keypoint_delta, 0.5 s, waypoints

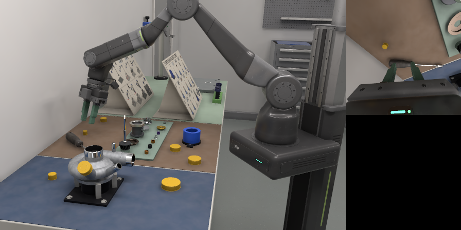R -309 420 1236, -22 96 -19, 76 5 -65, 39. Camera 507, 1 30 95, 100 -2 0

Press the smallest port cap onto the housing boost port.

R492533588496496476497491477
